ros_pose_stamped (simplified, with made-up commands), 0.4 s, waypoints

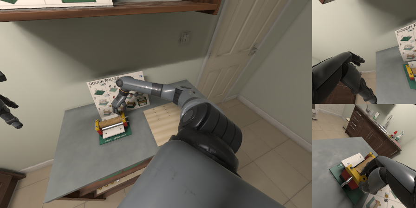R 570 -288 133, -1 -1 -100, 22 98 -1, 16, tips 17 32 123, 25 65 124, 6 63 124, -13 40 64. L 604 58 431, 0 0 -100, -100 0 0, 96, tips 17 13 122, 29 -106 123, 6 -107 125, -18 -107 121. Base. Head -53 47. Camera 98 -64 711, 41 -54 -73, -80 -61 0
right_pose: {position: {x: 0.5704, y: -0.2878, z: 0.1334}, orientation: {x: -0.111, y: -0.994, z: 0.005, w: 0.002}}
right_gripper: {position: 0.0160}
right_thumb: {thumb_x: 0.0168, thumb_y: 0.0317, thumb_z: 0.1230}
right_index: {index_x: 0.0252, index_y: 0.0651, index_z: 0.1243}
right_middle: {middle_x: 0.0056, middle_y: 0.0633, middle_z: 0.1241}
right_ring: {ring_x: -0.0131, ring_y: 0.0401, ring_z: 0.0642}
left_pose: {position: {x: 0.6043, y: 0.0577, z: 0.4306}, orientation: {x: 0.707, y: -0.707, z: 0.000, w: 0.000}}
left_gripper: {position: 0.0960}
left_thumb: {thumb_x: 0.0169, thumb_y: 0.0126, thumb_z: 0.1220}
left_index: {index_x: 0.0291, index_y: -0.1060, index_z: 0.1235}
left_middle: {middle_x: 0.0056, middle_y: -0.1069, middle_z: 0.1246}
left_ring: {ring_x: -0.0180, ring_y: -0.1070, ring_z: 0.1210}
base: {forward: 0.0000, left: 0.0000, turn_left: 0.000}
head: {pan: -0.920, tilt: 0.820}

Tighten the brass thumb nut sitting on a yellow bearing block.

right_pose: {position: {x: 0.5700, y: -0.2860, z: 0.1341}, orientation: {x: -0.502, y: -0.865, z: 0.000, w: 0.001}}
right_gripper: {position: 0.0010}
right_thumb: {thumb_x: 0.0190, thumb_y: 0.0491, thumb_z: 0.1171}
right_index: {index_x: 0.0243, index_y: 0.0552, index_z: 0.1215}
right_middle: {middle_x: 0.0056, middle_y: 0.0540, middle_z: 0.1206}
right_ring: {ring_x: -0.0132, ring_y: 0.0401, ring_z: 0.0594}
left_pose: {position: {x: 0.6043, y: 0.0582, z: 0.4305}, orientation: {x: 0.707, y: -0.707, z: 0.000, w: 0.000}}
base: {forward: 0.0000, left: 0.0000, turn_left: 0.001}
